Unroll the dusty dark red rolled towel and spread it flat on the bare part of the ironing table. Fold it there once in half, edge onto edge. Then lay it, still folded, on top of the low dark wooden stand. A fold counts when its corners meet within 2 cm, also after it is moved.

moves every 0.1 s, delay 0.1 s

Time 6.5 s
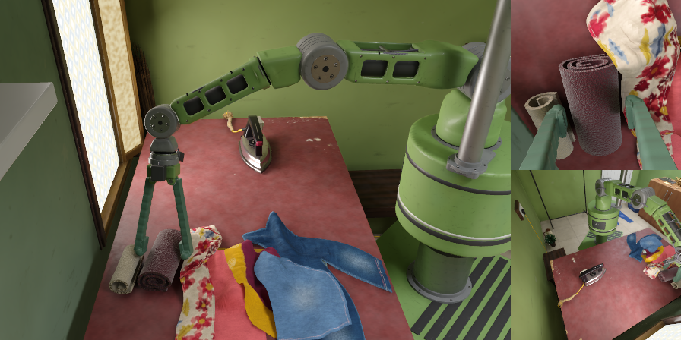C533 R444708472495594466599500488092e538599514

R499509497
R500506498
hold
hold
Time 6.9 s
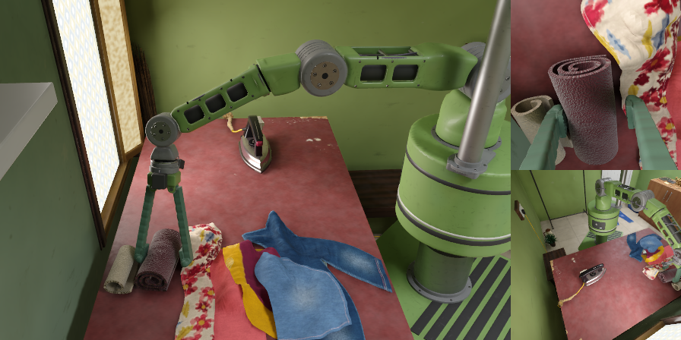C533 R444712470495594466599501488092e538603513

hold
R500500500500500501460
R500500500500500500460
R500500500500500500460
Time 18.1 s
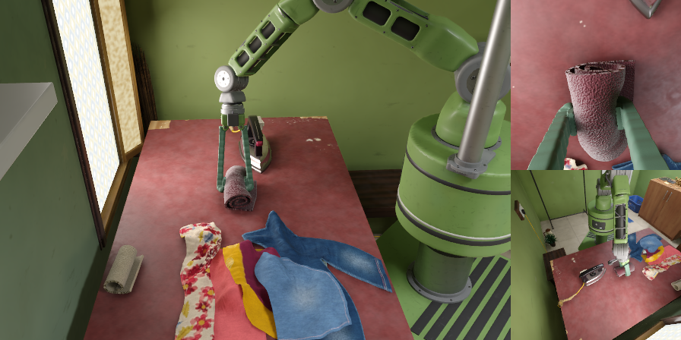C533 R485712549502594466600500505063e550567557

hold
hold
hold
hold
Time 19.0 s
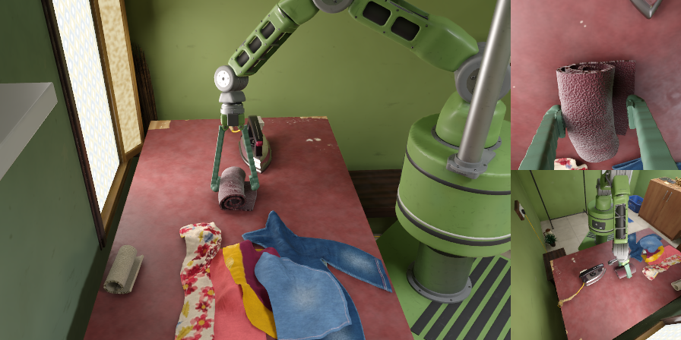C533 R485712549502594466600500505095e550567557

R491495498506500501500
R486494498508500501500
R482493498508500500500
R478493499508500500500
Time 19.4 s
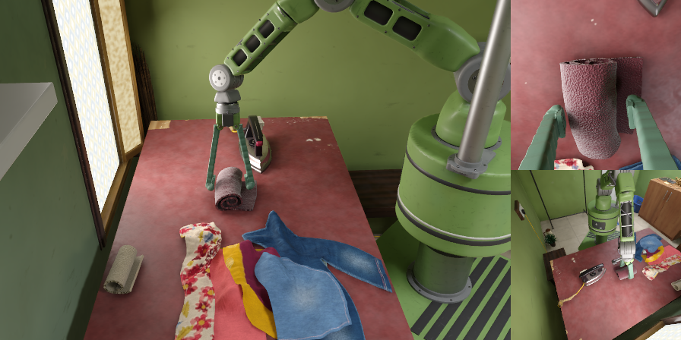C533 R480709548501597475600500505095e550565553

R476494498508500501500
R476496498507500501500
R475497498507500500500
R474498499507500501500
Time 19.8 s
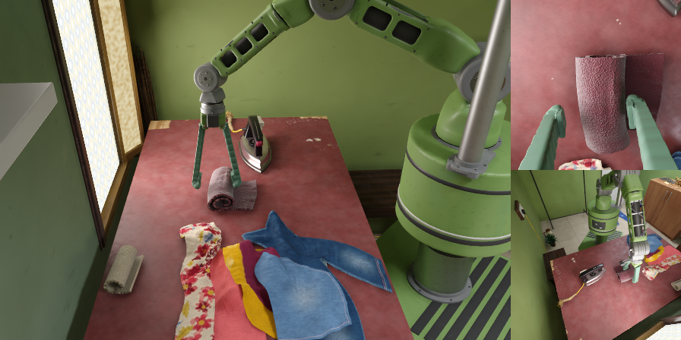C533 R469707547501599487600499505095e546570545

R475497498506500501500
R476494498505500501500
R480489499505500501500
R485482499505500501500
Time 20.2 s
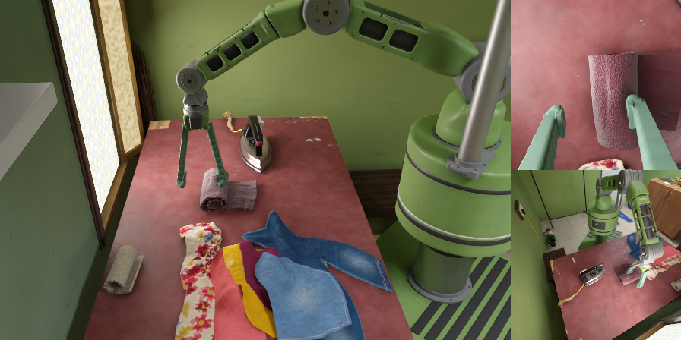C533 R458704547501600495600499505095e543576541

R492476499504500501500
R495475500
R498481500501500500500
R498487500501500500500
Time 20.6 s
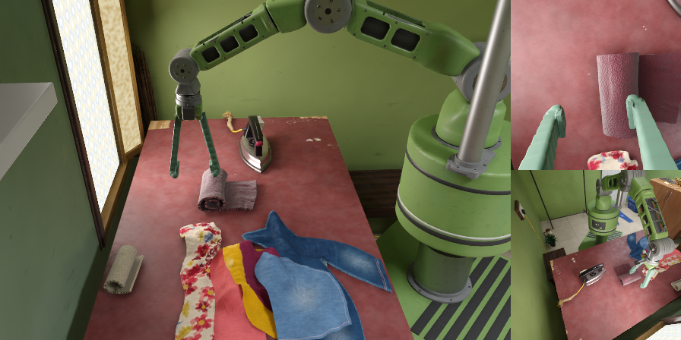C533 R456695546500600499600500505095e544574539

R499494500
hold
hold
hold
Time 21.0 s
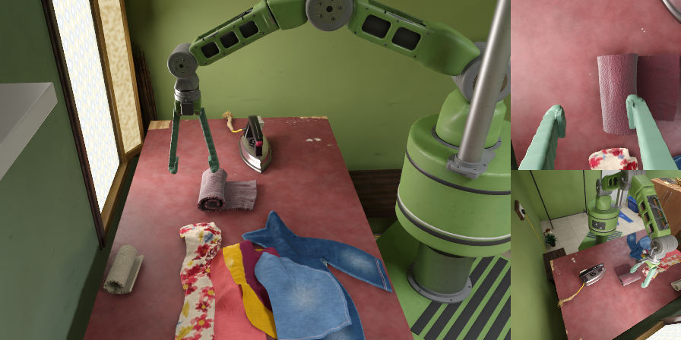C533 R456693547500600500600500505095e544572539

R506500500
R512498500500500500460
R520496500
R527495501
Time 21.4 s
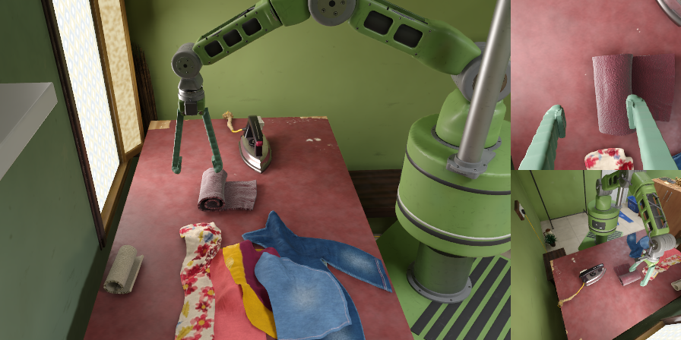C533 R461692546500600500600500505095e547567539

R534494502
R539493502
R542493501
R543494501
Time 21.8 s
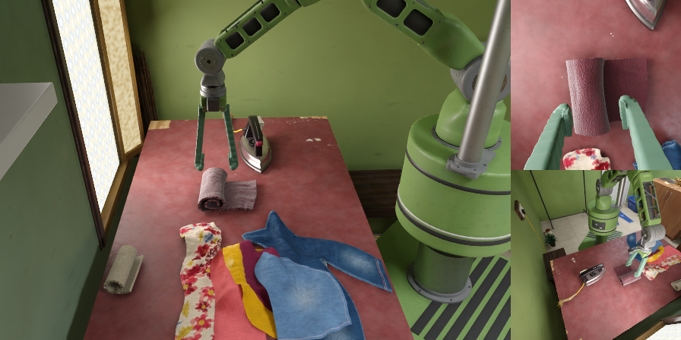C533 R477689547499600500600501505065e556551539

R539494501
R533494501
R523496500
R513498500
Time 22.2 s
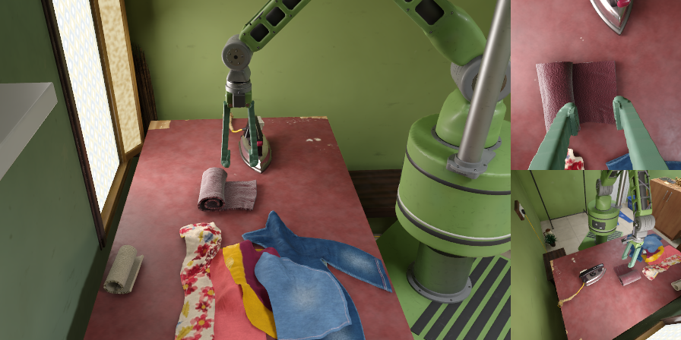C533 R490687548499600500600501505055e563542539

R506500500
hold
hold
hold
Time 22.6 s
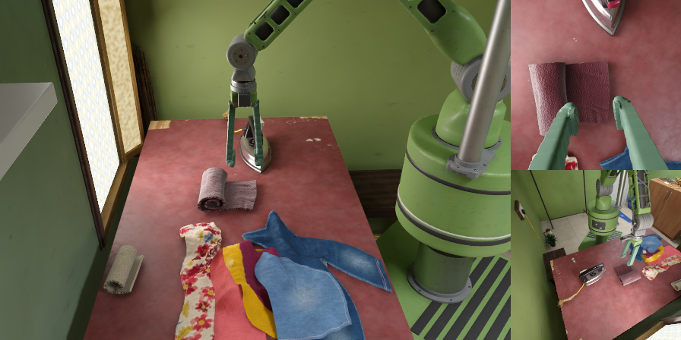C533 R493687547500600500600500505055e565541539

R500503500500500500491
R502508501500501501500
R504516501500501502500
R505522501500501503500
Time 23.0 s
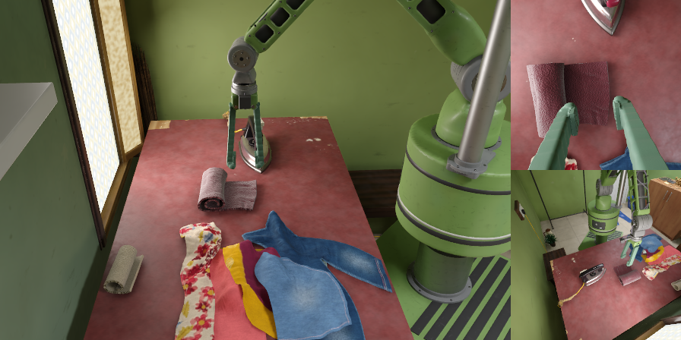C533 R493689548499600500600501504055e565541539

R506528501500501504500
R507532501500501505500
R507532501500501505500
R506530501500501504500
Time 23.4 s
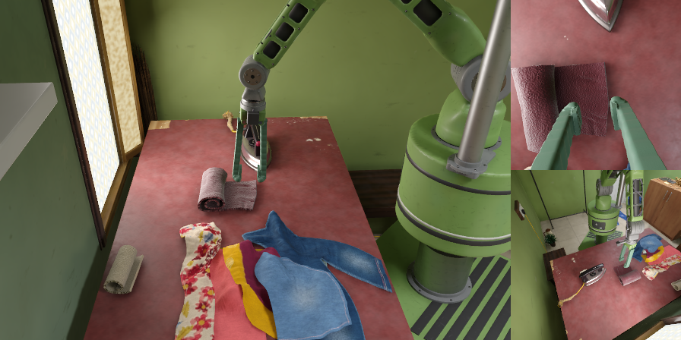C533 R497704548492600500600508503046e561545540

R504526500500501503500
R503522500
R502517500
R501513500
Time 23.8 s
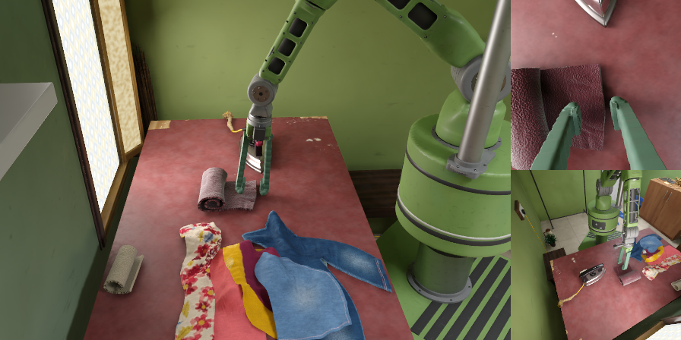C533 R498714548490599500599510502046e558550541

R500508500
R499505500
hold
R500502500500500500460
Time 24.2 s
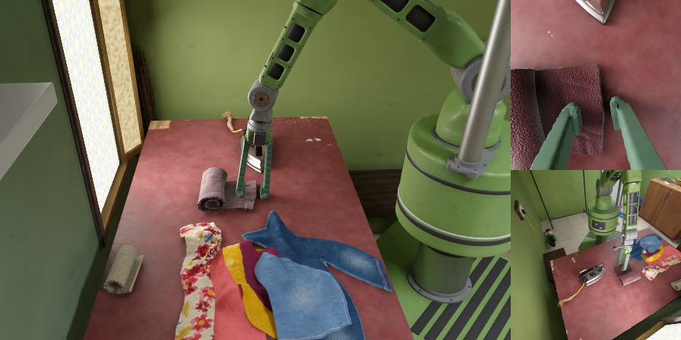C533 R498716548490599500599510502046e556551541

R500502500500500500460
R500502500500500500460
hold
R500502500500500500460
hold
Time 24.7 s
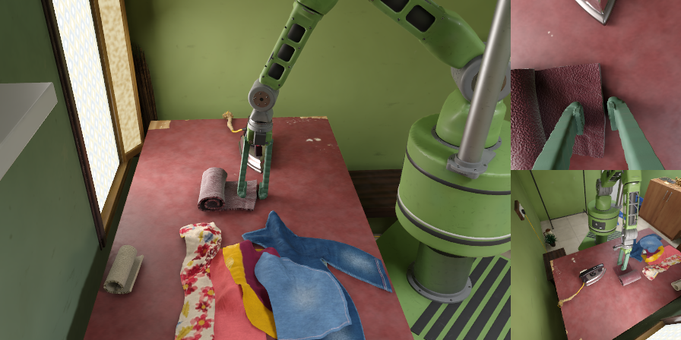C533 R498716548489599500599511502029e556551541

hold
hold
hold
hold
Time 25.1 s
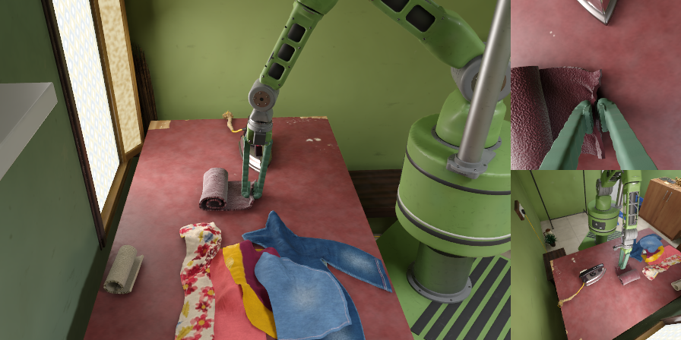C533 R497716548489599500599511502005e557551541

hold
hold
hold
hold
R502499500
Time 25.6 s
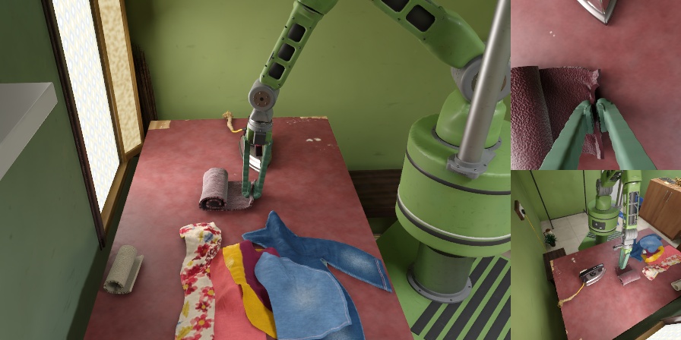C533 R497716548489599500599511502004e557551541

R503495500
R503487500
R503478500
R504470500500500499500
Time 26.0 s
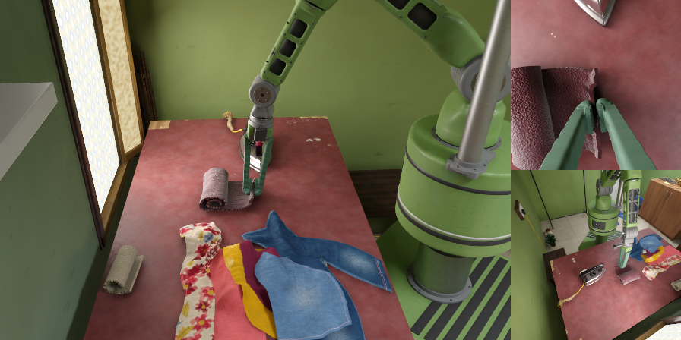C533 R498710548489599500599511502003e560547541

R507465501500500498500
R511460502500500496500
R516456502500499495500
R520454503500499495500
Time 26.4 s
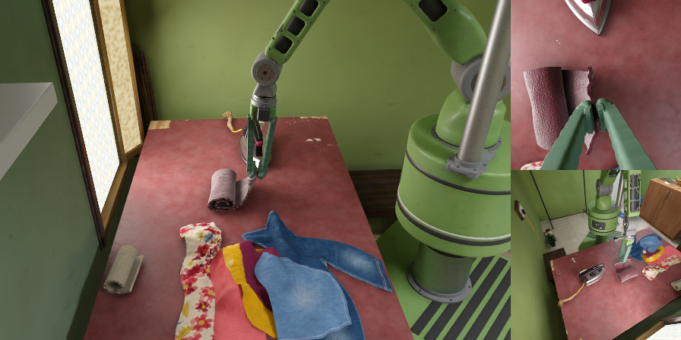C533 R503693549492600500600508502003e570536540

R522452503500499494500
R522451503500499494500
R522451503500499493500
R522453504500499493500
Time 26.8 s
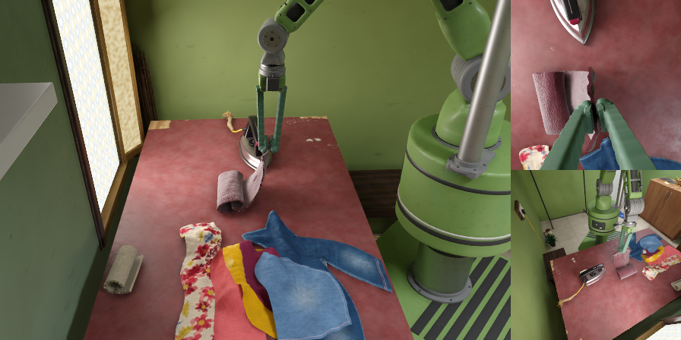C533 R513671550499600500600501504003e585524539

R521455504500499494500
R523456503500499494500
R526455502500499494500
R528457502500500494500
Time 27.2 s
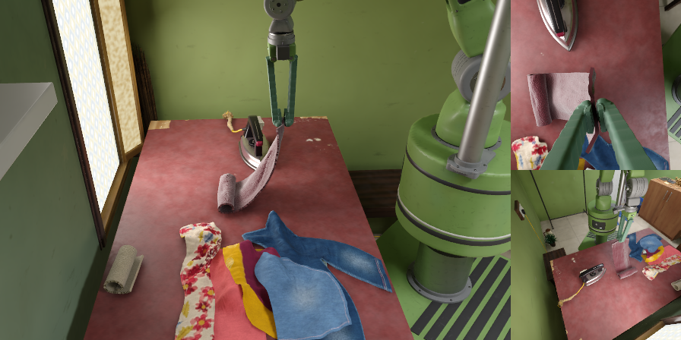C533 R522654551505600500600495505003e595519538

R531459502500500494500
R532460502501500494500
R533460502501500494500
R533461502500500493500
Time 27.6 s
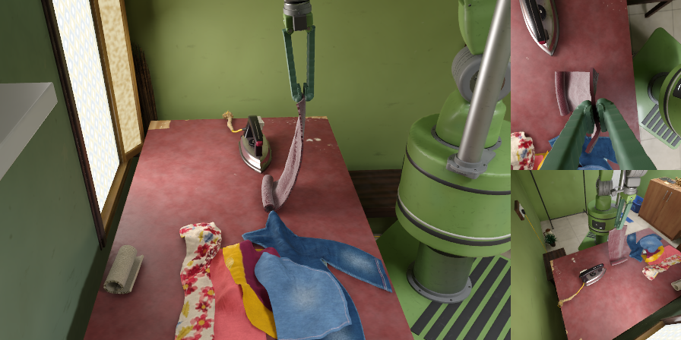C533 R537633552512599501599488505003e614512535

R532462502500500494500
R529464502500500494500
R527469501500500495500
R518478501500500496500
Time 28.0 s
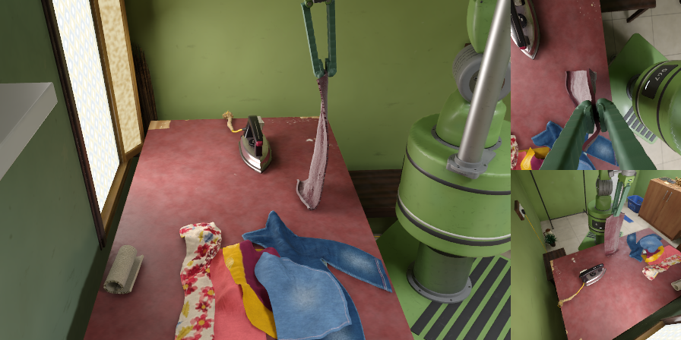C533 R550618553518598501598482505003e626509533

R511486501500500497500
R505494500
hold
R500500500500500499500
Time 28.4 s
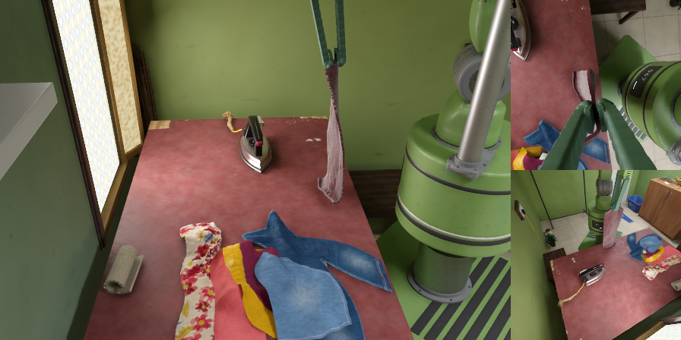C533 R553614553520598501598480505003e628509533

hold
hold
hold
hold
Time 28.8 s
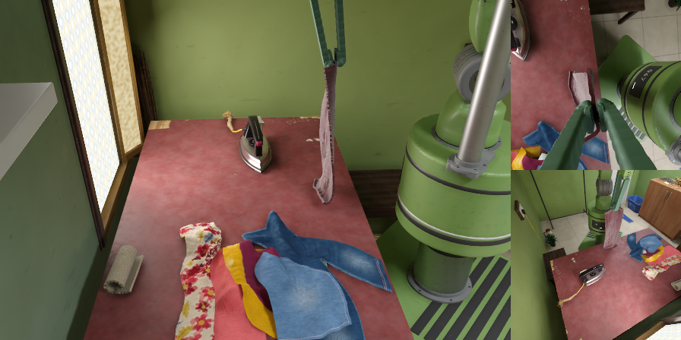C533 R553614553521598501598479505003e627509533

hold
hold
hold
hold
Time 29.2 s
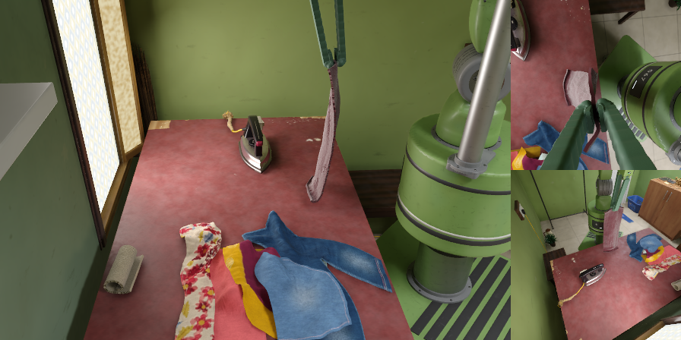C533 R553614553521598501598479505003e627509533

hold
hold
hold
hold
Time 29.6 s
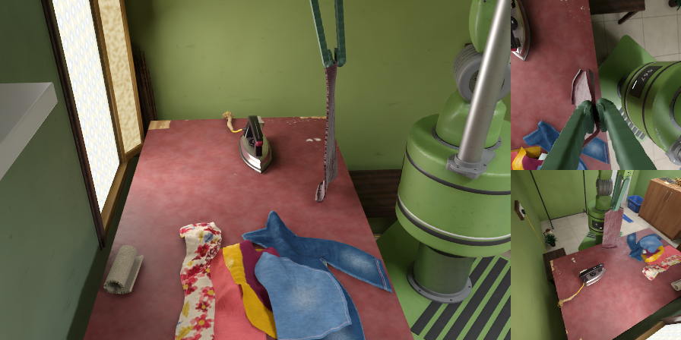C533 R553614553521598501598479505003e627509533

hold
hold
hold
hold
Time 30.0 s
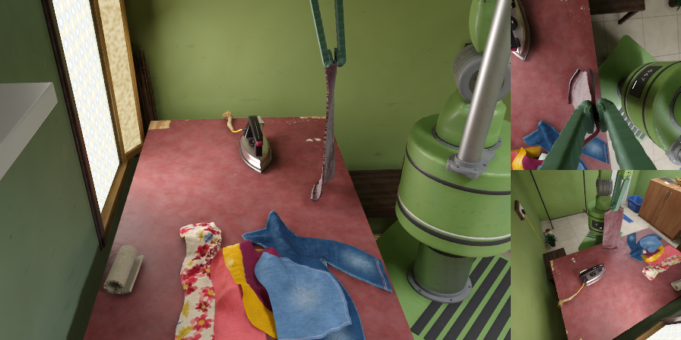C533 R553614553521598501598479505003e627509533

hold
hold
hold
hold
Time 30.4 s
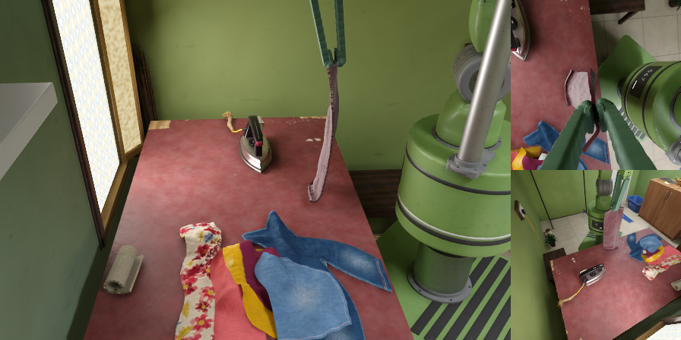C533 R553614553521598501598479505003e627509533

hold
hold
hold
hold
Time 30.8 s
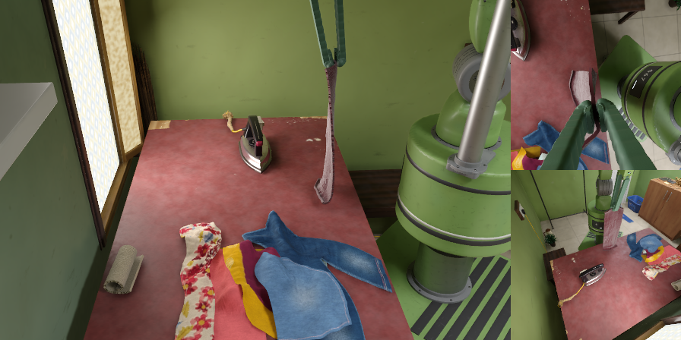C533 R553614553521598501598479505003e627509533

hold
hold
hold
hold
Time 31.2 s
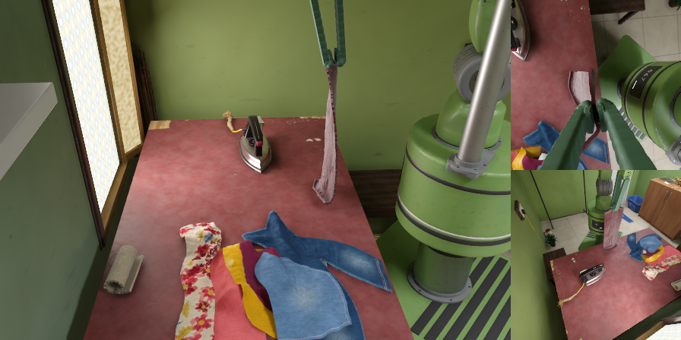C533 R553614553521598501598479505003e627509533

hold
hold
hold
hold
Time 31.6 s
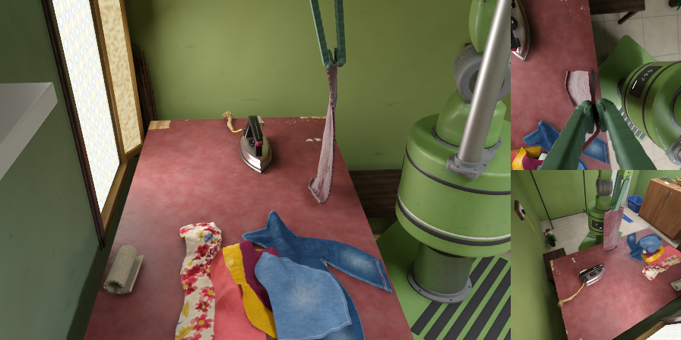C533 R553614553521598501598479505003e627509533

hold
hold
hold
hold
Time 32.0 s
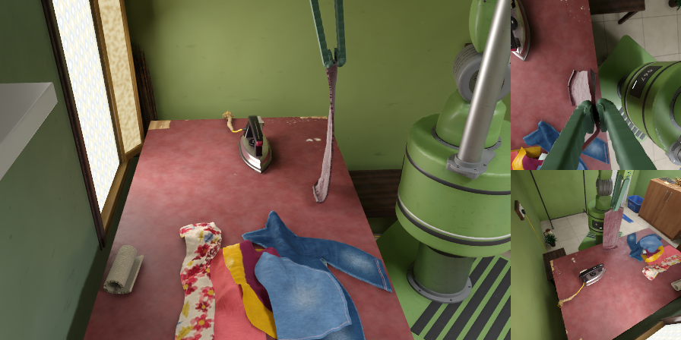C533 R553614553521598501598479505003e627509533

hold
hold
hold
hold
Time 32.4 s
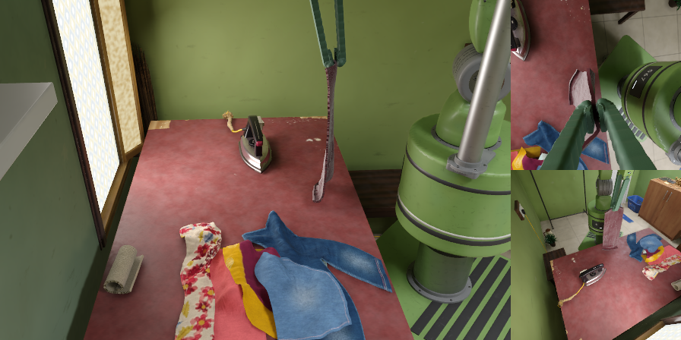C533 R553614553521598501598479505003e627509533

hold
hold
hold
hold
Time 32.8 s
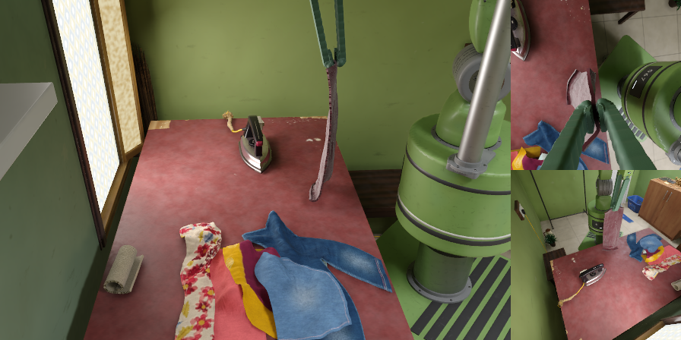C533 R553614553521598501598479505003e627509533

R498505500
R495511500
R491520499
R487528499
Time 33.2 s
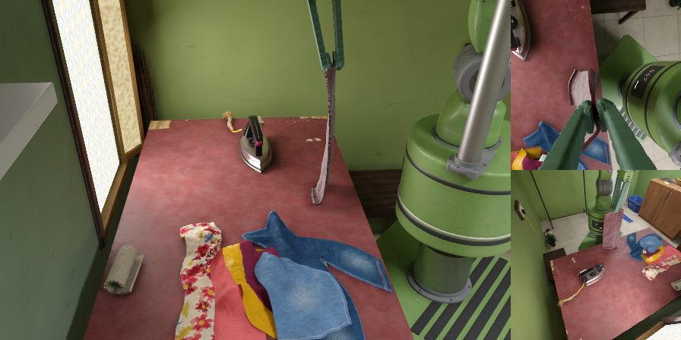C533 R552618553521598501598479505003e626509533

R484533499
R482536499
R479537499500500502500
R474537499500500503500
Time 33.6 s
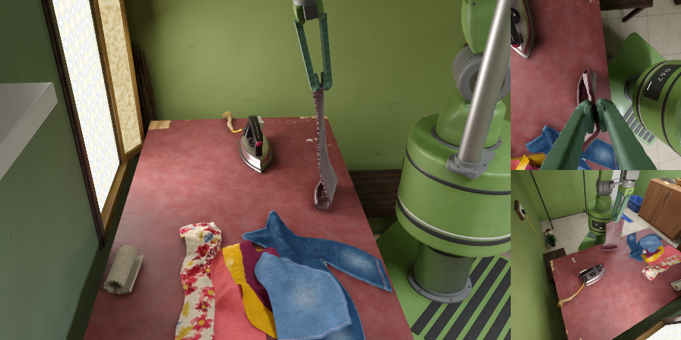C533 R544633553522598501598478505003e615511535

R468536499500500504500
R464535498500500505500
R462535498500500505500
R461534498500500506500
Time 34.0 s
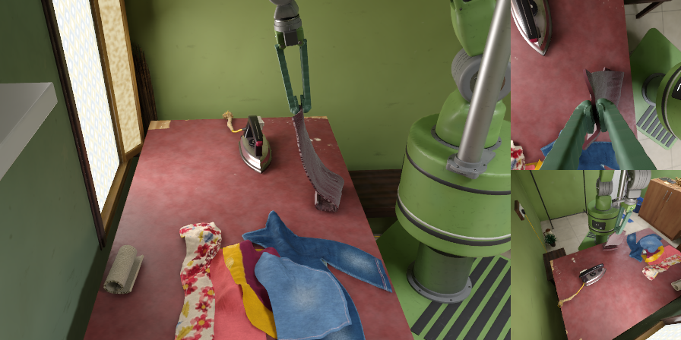C533 R528651552517599501598483505003e595518538

R460534498500500506500
R461534498500500506500
R462533498499500506500
R463531498499500506500
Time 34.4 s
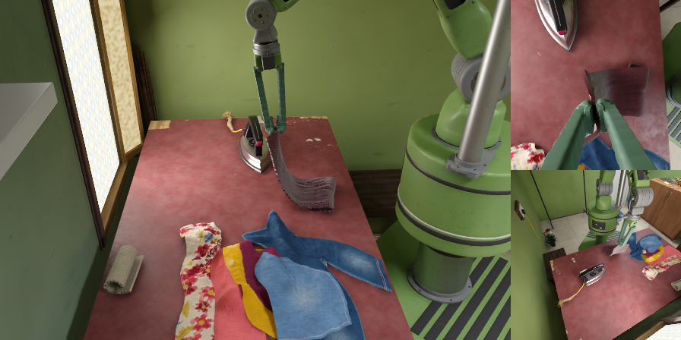C533 R511666551511599500599489505003e580527539

R462532498500500507500
R461533498500500507500
R461532498500500506500
R461531498500500506500
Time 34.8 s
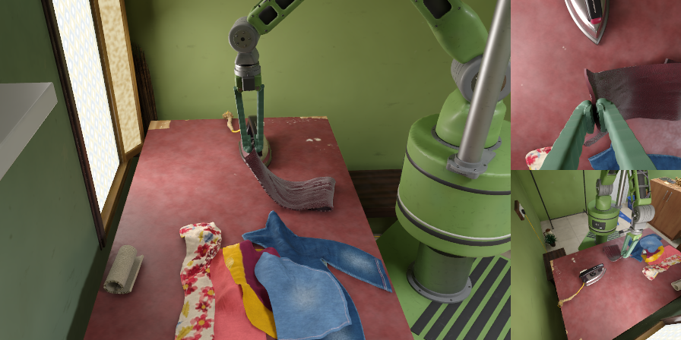C533 R495680550504600500600496505003e567538540

R461529497500500506500
R462526498500500505500
R463524499500500505500
R465523498500500505500
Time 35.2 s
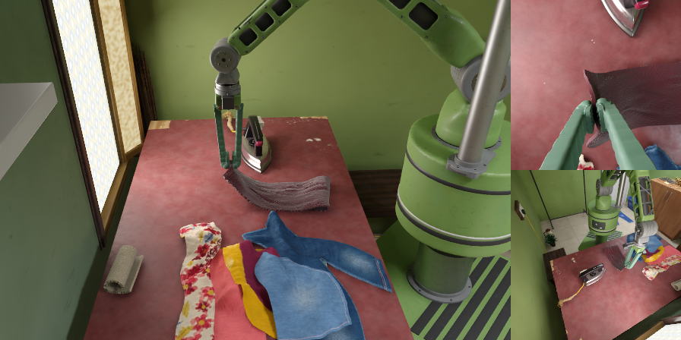C533 R478692549499600500600501505003e556552540

R465522498500500505500
R463521498500500505500
R462520498499500505500
R462516498500500506500
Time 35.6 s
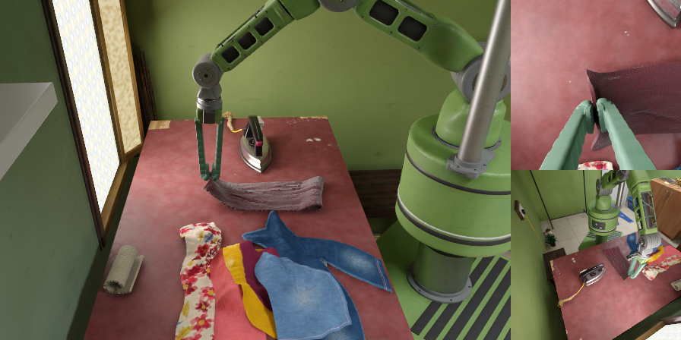C533 R463702549494600499600506505003e547566540

R462512498500500507500
R462509498500500507500
R462509498500500507500
R462509498500500507500
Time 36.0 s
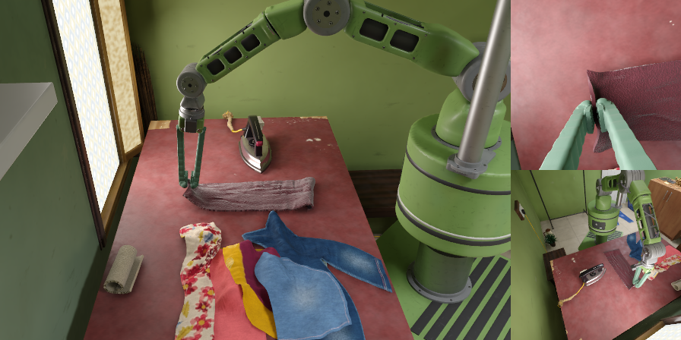C533 R446707548487599500599513505003e542579540

R464508498500500507500
R465507499500500507500
R467507499500500507500
R471507498500500506500
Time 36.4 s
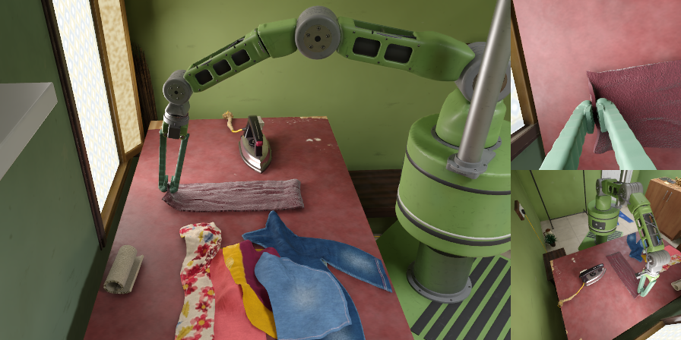C533 R431710547479598500598521505003e538593539

R478505499
R486503499500500503500
R493501500
R498500500500500502500
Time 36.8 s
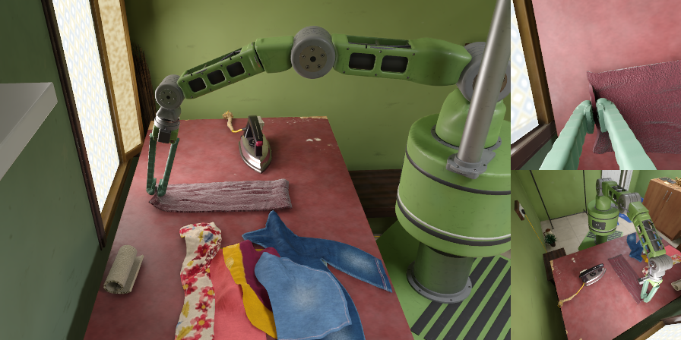C533 R425712547475597500597525505003e537602539

hold
hold
hold
R499500500
R498500500500500501540
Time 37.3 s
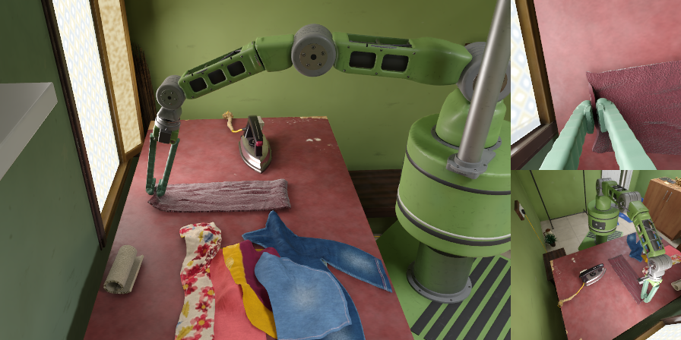C533 R425712547474597500597526505003e537600539

R497500500500500501540
R496499500500500501540
R496500500500500502540
R496499499500500502540
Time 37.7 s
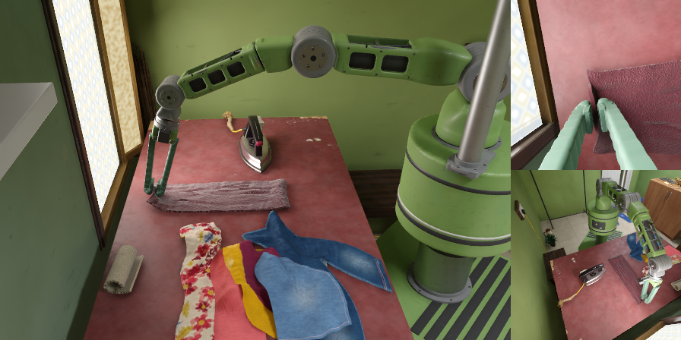C533 R424711547474596500596526505009e537602539

R498495500500500501540
R499491500500500501535
R503483500
R508475500
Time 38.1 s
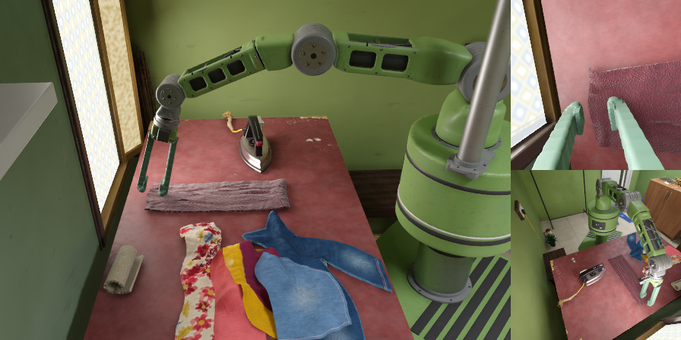C533 R423710547472596500596528505042e537599539

R515471501
R521471502500500499477
R531476502500500498500
R539483502500500496500
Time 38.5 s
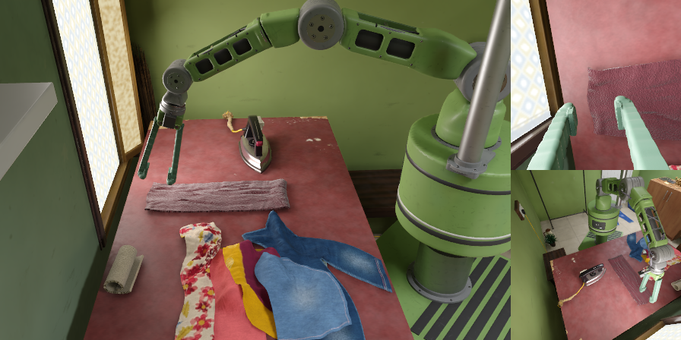C533 R430697547471596500596529505060e543575539

R545490502500500495500
R548494503500500494500
R551496503500500493500
R553496503500500493500
